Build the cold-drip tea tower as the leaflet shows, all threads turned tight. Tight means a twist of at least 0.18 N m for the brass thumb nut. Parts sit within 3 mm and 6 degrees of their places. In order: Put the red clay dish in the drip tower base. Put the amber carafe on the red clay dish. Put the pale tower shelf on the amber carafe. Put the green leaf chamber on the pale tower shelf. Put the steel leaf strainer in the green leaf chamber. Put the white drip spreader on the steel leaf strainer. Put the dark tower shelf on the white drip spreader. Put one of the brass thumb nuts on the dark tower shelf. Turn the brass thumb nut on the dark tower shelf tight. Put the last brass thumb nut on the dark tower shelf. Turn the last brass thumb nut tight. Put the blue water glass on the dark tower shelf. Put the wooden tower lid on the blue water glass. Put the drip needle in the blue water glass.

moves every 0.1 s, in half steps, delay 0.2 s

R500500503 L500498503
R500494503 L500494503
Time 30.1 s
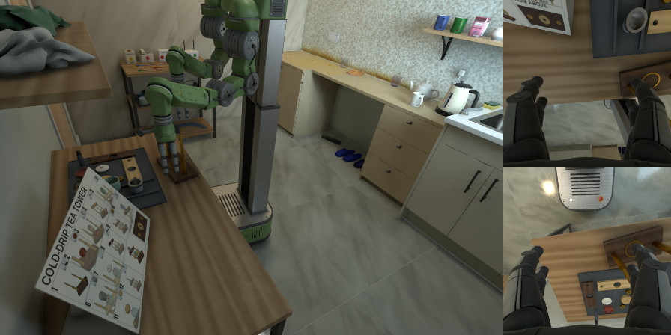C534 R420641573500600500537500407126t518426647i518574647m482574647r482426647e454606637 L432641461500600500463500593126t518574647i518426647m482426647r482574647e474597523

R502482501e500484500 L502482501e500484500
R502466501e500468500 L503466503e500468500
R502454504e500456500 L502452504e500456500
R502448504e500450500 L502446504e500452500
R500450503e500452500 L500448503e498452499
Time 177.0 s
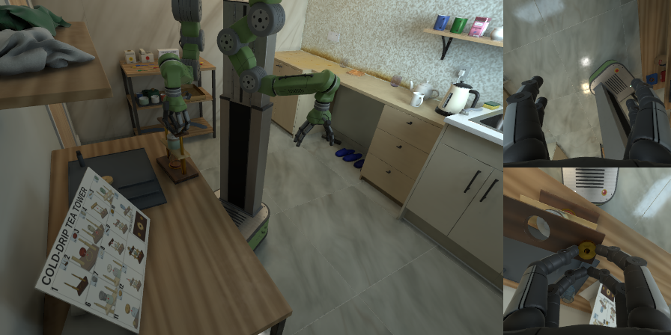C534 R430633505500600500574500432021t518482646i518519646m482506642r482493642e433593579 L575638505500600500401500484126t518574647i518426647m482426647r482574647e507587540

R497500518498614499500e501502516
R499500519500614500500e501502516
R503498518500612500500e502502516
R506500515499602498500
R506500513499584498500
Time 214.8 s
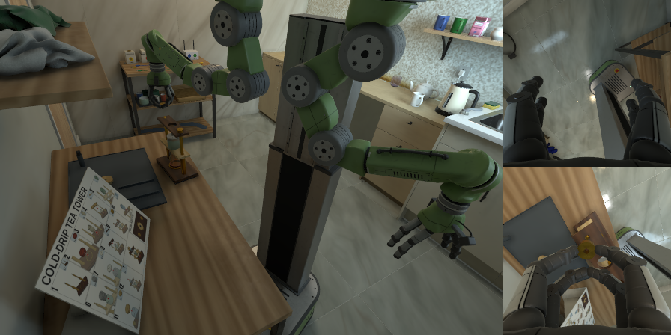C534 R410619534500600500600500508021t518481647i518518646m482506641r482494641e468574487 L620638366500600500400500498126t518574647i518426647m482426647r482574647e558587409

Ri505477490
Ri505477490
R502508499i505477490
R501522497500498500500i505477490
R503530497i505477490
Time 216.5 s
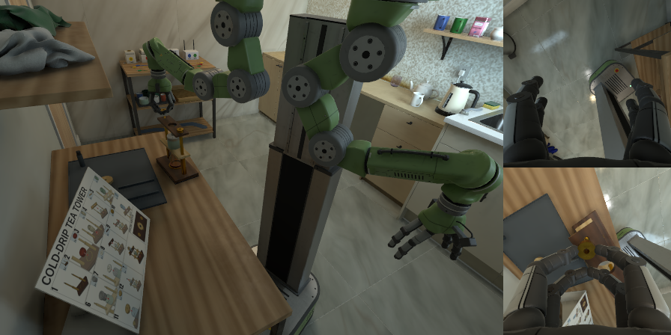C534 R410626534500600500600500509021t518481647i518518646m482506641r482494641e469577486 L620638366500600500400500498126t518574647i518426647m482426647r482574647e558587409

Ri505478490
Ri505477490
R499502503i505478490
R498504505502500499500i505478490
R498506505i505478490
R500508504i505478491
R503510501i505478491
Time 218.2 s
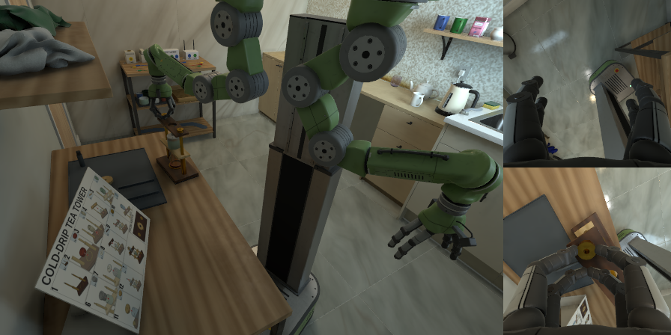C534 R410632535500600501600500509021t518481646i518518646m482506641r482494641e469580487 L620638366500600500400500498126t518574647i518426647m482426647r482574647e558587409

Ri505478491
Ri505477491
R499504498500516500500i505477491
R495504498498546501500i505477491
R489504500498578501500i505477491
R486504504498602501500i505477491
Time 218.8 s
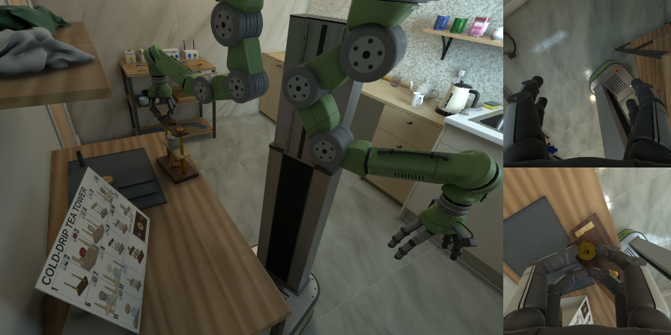C534 R409632535500600502600500500021t518481646i518518646m482506641r482494641e468581487 L620638366500600500400500498126t518574647i518426647m482426647r482574647e558587409

R485504506498616501500i505477491
R487504510498618501500i505477491
R488504514500618500500i505477491
R492504517500620500500i505477491
R496504517499620503500i505477491
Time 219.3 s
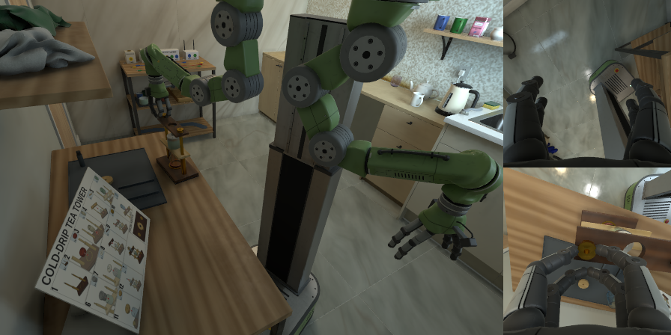C534 R406632537500600501557501418021t518481646i518519646m482506641r482494641e464585490 L620638366500600500400500498126t518574647i518426647m482426647r482574647e558587409

R501504517499620503500i505477490
R503504518501618502500i505477490
R507504517500618500500i505477490
R513504514499618503500i505477491
R514504513501618502500i505477491
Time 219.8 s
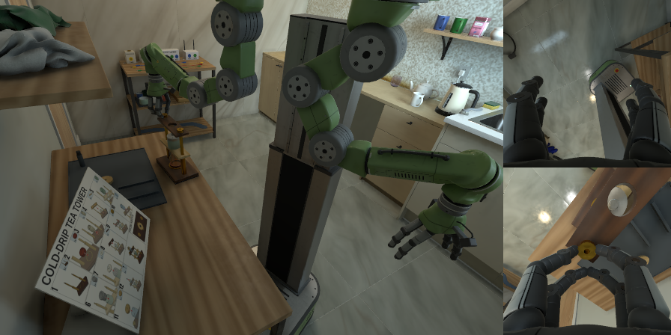C534 R405632542500600501453501412021t518481646i518518646m482506641r482494641e462589493 L620638366500600500400500498126t518574647i518426647m482426647r482574647e558587409

R517504510500620500500i505477491
R519504505501620502500i505477491
R520504502501618502500i505478491
R521504498501620502500i505478491
R519504494500620500500i505477491e512510493
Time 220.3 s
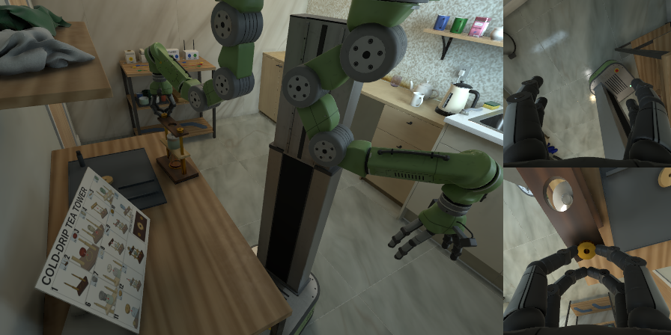C534 R409632544500600501400500501021t518481646i518518646m482506641r482494641e463593494 L620638366500600500400500498126t518574647i518426647m482426647r482574647e558587409

R518504490500618500500i505477491e513500490
R514504487500612500500i505477491e510504489
R510504487501600502500i505478491e509510490
R507504491501572502500i505477491
R504502494500536500500i505478491
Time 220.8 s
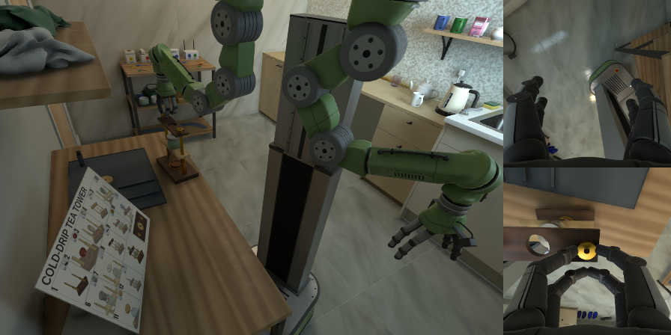C534 R413633542500600501452499588021t518481646i518518646m482506641r482494641e466595492 L620638366500600500400500498126t518574647i518426647m482426647r482574647e558587409

Ri505477491
Ri505477490
Ri505477491
R500498500500500500500i505477491
Ri505477491
Ri505477490
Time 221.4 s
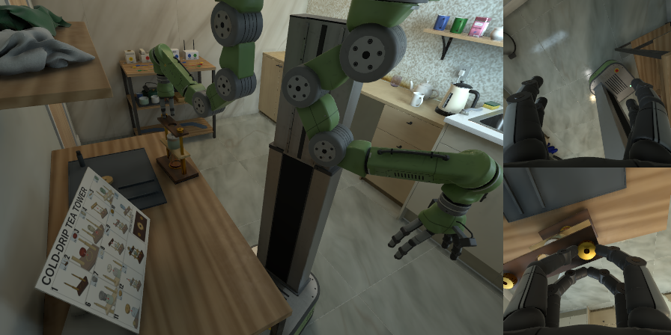C534 R413632541500600501474499596021t518481646i518518646m482506641r482494641e466596491 L620638366500600500400500498126t518574647i518426647m482426647r482574647e558587409

R502500499i505477490
Ri505478490
R500498500i505477490
Ri505477490
hold
R502500499t500512495i500483493m500495497r500505497
R502502499t500504498i500494498m500499499r500501499
R502504499500498500500t500499500i500501500m500502500r500498500
R503504501500496500500t500499500i500501500m500503500r500497500
R503504501499490498500t500498500i500502500m500503500r500497500
R500502504499466498500t500498500i500502500m500503500r500497500
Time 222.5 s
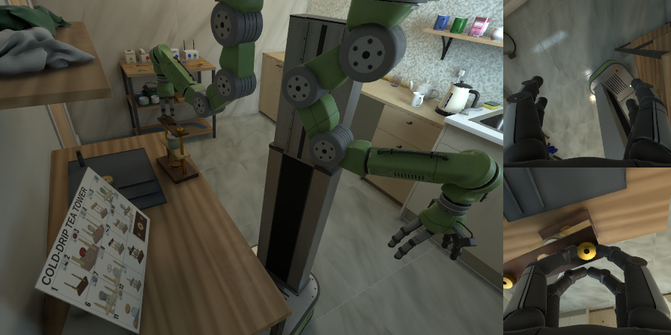C534 R413633541500600501472499596025t518479647i518520646m482508641r482492641e467596491 L620638366500600500400500498126t518574647i518426647m482426647r482574647e558587409

R497500508500438500500t500495500i500505500m500508502r500492502
R493498509500412500500i500505500m500512503r500488503
R490498511500394500500m500512504r500488504
R487498510500384500500m500510503r500490503
R485498506500382500500m500506502r500494502
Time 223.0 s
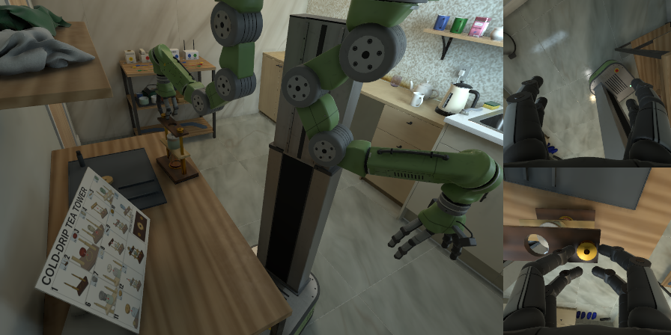C534 R412633543500600500421500561035t518474647i518525646m482519644r482481644e465593493 L620638366500600500400500498126t518574647i518426647m482426647r482574647e558587409

R483498501500384500500m500504501
R484498498500384500500r500498501
R484498494500382500500
R485498491500382500500
R488498488500384500500
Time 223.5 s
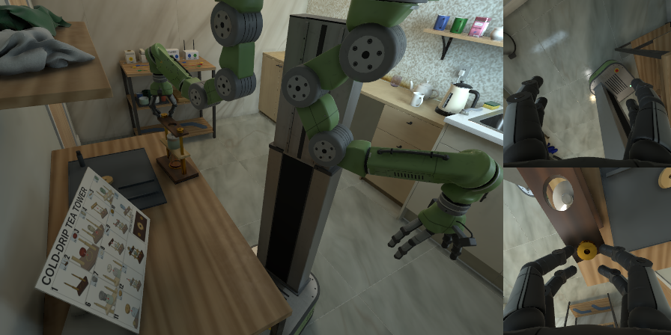C534 R407633544500600500410500457036t518474647i518526646m482525646r482475646e463588494 L620638366500600500400500498126t518574647i518426647m482426647r482574647e558587409

R491500484500384500500e499478494
R495500483500382500500
R497498482500382500500
R503498481500384500500
R505498482500384500500
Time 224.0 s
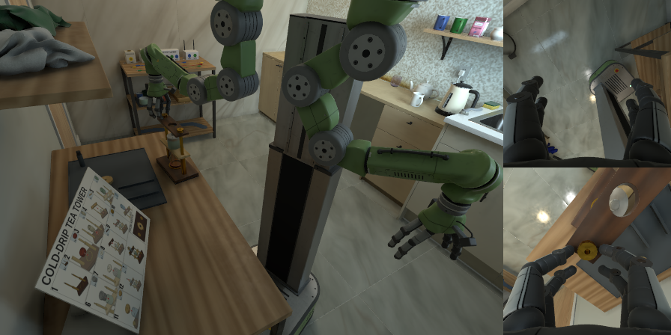C534 R405633540500600500496500400036t518474647i518526646m482525646r482474647e463584492 L620638366500600500400500498126t518574647i518426647m482426647r482574647e558587409

R510498483500382500500
R513498484500382500500
R515498489500384500500
R516500491499384498500
R519500494499382498500e516476491
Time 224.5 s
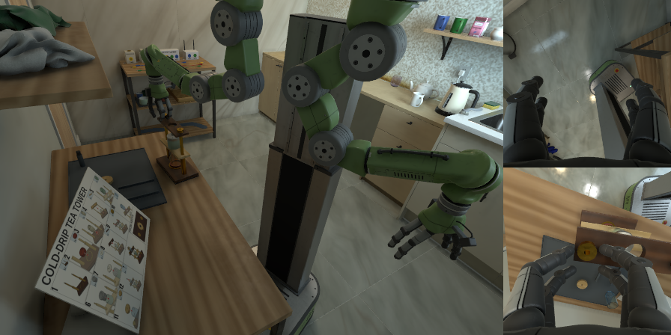C534 R407633536500600500587500450036t518474647i518526646m482525646r482474647e466580488 L620638366500600500400500498126t518574647i518426647m482426647r482574647e558587409

R519498498500382500500
R519498503498384501500e513492494
R518498507500382500500e510498498
R516498511500382500500e507502501
R514500512500386500500
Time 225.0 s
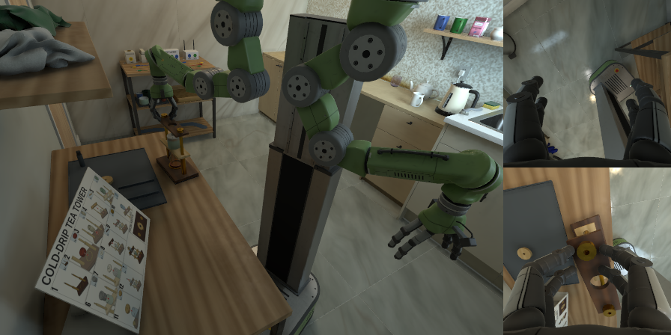C534 R412633536500600500584500554036t518474647i518526646m482525646r482474647e470577487 L620638366500600500400500498126t518574647i518426647m482426647r482574647e558587409

R509500511499398498500
R505498511499416498500
R503498507500450500500
hold
hold
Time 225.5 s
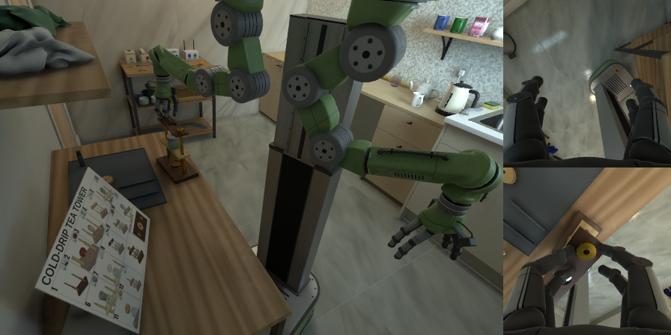C534 R414633539501600500518500598036t518474647i518526646m482525646r482474647e470574487 L620638366500600500400500498126t518574647i518426647m482426647r482574647e558587409

hold
R499496498t501505500i500495500m500495500r500506500
R499492498t501511500i500489500m500490500r500511500
R502494499500502500500t500504500i500497500m500498500r500503500
R502498499500504500500t500504499i500493498m500493498r500507498
R502498499500506500500t500507497i500488496m500489497r500511496
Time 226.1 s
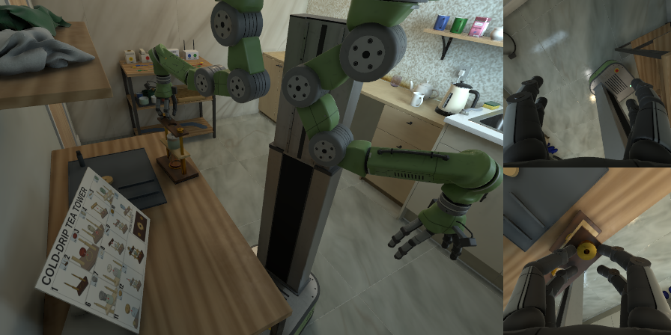C534 R413632539500600500517500599024t519480647i518520647m482520646r482481647e470574487 L620638366500600500400500498126t518574647i518426647m482426647r482574647e558587409

R501498497500510500500t500512496i500483494m500484495r500516494
R499498494500532500500t500511496i500485495
R498498490500560500500t500513496i500484494m500492497r500508497
R494498487501588502500
R492498486501608502500i500483494
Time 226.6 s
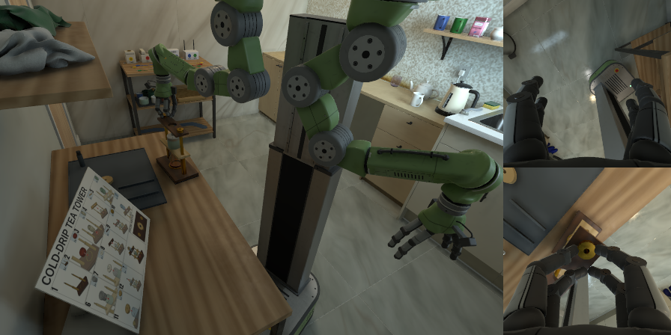C534 R413632538501600500535500594021t518481646i518518646m482507642r482494642e470575487 L620638366500600500400500498126t518574647i518426647m482426647r482574647e558587409

R488498488500616500500
R485500491500618500500
R484500494500618500500
R484498498501618502500
R484498503500618500500
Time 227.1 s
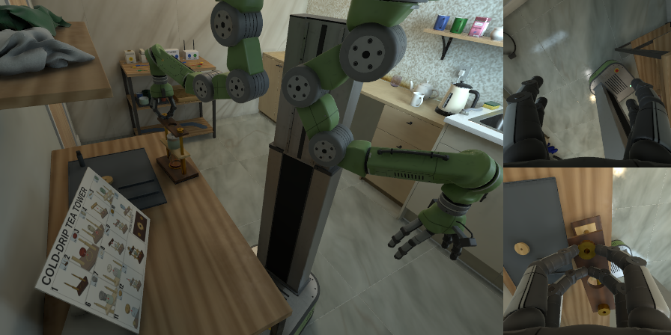C534 R410632535501600500598500521020t518482647i518518646m482507642r482494642e468581487 L620638366500600500400500498126t518574647i518426647m482426647r482574647e558587409

R485498506500618500500
R487500510502618499500
R488500512502618499500
R491498515501618502500
R496498517501618502500
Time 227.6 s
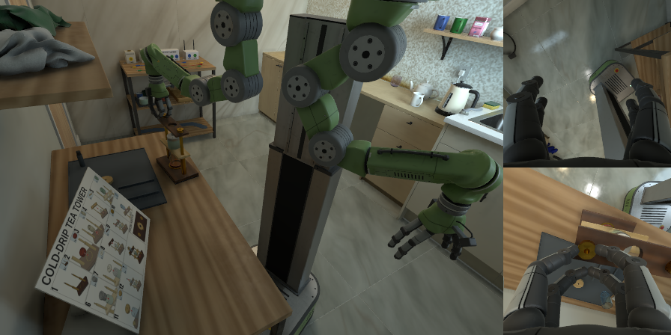C534 R406632537501600500563499422020t518482647i518518646m482507642r482494642e464585490 L620638366500600500400500498126t518574647i518426647m482426647r482574647e558587409

R501500517500616500500
R503500518500618500500
R507498517500618500500
R511498515502616499500
R514498512502618499500
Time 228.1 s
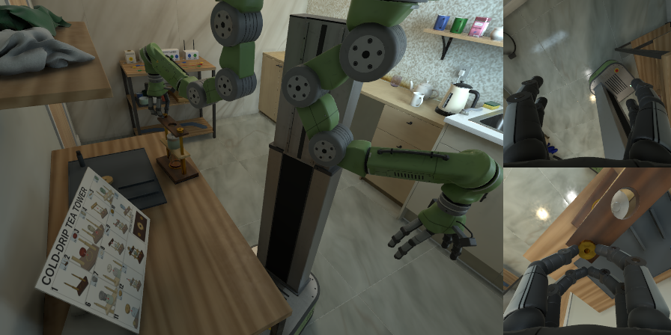C534 R405632542500600499460500408020t518482647i518519646m482507642r482494642e462589494 L620638366500600500400500498126t518574647i518426647m482426647r482574647e558587409

R517498508501618502500
R518500505501618502500
R520500502500618500500
R519498498500616500500e511504495
R517500495500616500500e513496490
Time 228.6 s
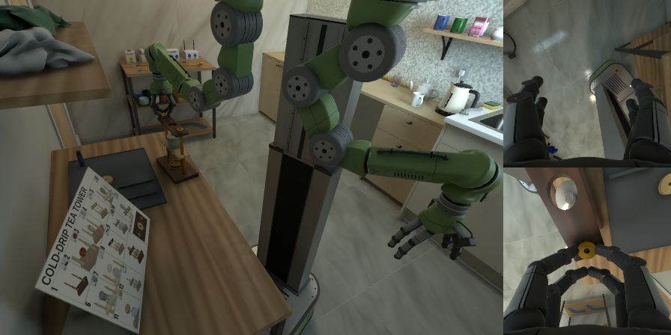C534 R409632544500600500400500494020t518482647i518518646m482507642r482494642e463594495 L620638366500600500400500498126t518574647i518426647m482426647r482574647e558587409

R518500490500618500500e512496488
R514498487500616500500e512498488
R512498486502604499500e509502490
R508500488500584500500e505506491
R503500492500550500500
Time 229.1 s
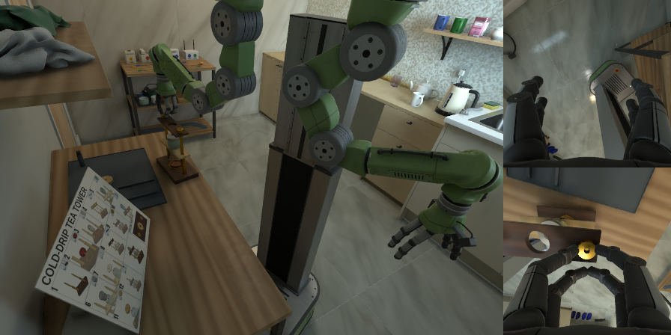C534 R413632542500600500447500585020t518482647i518518646m482507642r482494642e466593492 L620638366500600500400500498126t518574647i518426647m482426647r482574647e558587409

R503498497
hold
hold
Rt500509497i500487496m500497499r500503499
R502500499500498500500t500503499i500496499m500499500r500501500
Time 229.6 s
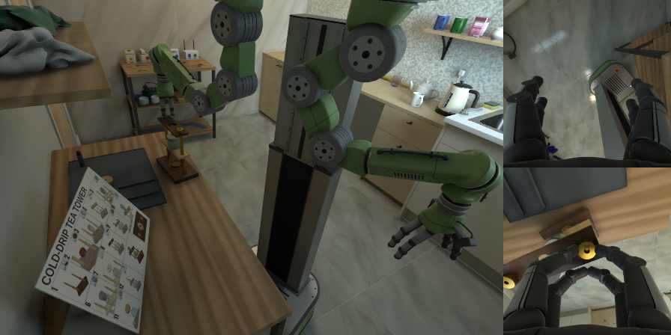C534 R413632541501600500474500597020t518482647i518518646m482507642r482494642e467594491 L620638366500600500400500498126t518574647i518426647m482426647r482574647e558587409

R503500501500494500500t500499500i500501500m500501500r500499500
R501500502500488500500t500499500i500501500m500501500r500499500
R500500504500466500500t500498500i500502500m500502500r500498500
R497498508500440500500t500498500i500502500m500503500r500497500
R493498509500412500500t500495500i500505500m500509501r500491501
R490498511500394500500t500493500i500507500m500513503r500486503
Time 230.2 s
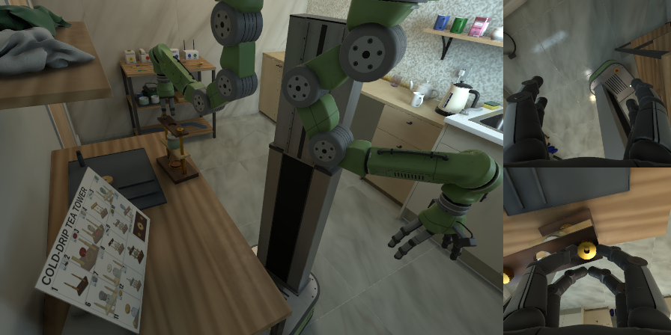C534 R413633542501600500456500590026t518479647i518521647m482509643r482492642e466593492 L620638366500600500400500498126t518574647i518426647m482426647r482574647e558587409

R487498510500384500500t500496500i500505500m500513503r500486504
R485498506501382502500i500501500r500490503
R485498500501382502500m500506501r500494501
R484498498500384500500
R484498494500382500500e493476499
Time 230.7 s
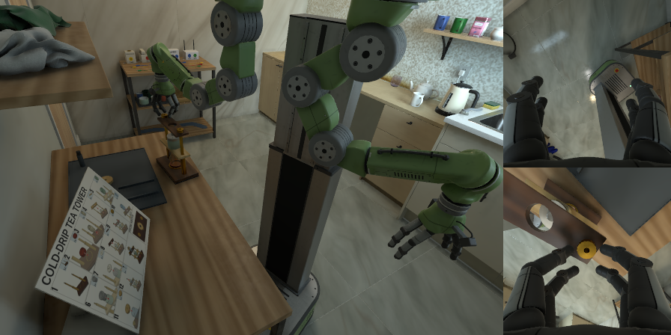C534 R410632544500600500401500511037t518473647i518527647m482523646r482477646e464589493 L620638366500600500400500498126t518574647i518426647m482426647r482574647e558587409

R485498491500382500500r500499501e496476495
R488500488502382499500e499482494
R492500486500384500500e500486491
R495498483500384500500e504484489
R498498481500382500500
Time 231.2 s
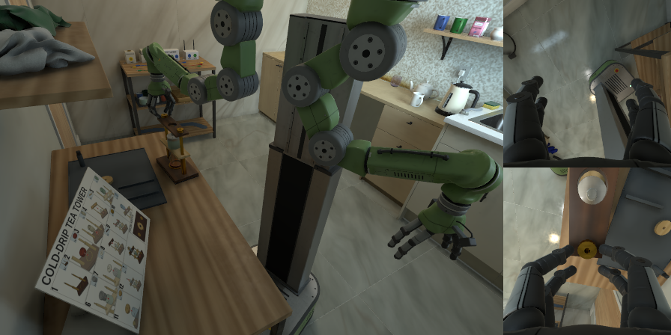C534 R406633542500600500445500417036t518473647i518526647m482525646r482474647e463583493 L620638366500600500400500498126t518574647i518426647m482426647r482574647e558587409

R500498480500382500500
R505498482500382500500
R508498483500384500500
R513500486500384500500
R517500488500384500500
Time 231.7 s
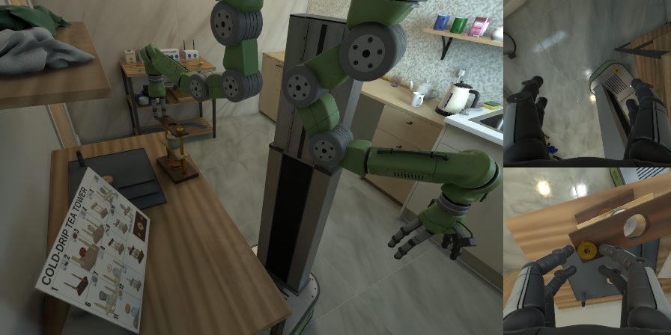C534 R405632538500600500549500413036t518473647i518526647m482526646r482474647e465579489 L620638366500600500400500498126t518574647i518426647m482426647r482574647e558587409

R518498490500382500500
R517498495500382500500
R519500498500382500500
R519500503500382500500e511500495
R518498507502382499500e508510499
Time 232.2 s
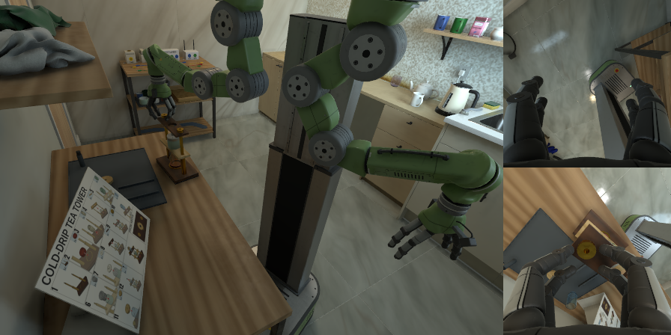C534 R409632535500600500600500503036t518473647i518526647m482526646r482474647e469575487 L620638366500600500400500498126t518574647i518426647m482426647r482574647e558587409

R516498511502384499500e506504499
R512498512500386500500e503496503
R508500514500396500500e501498506
R507500510500416500500e498500505
R505498507500450500500
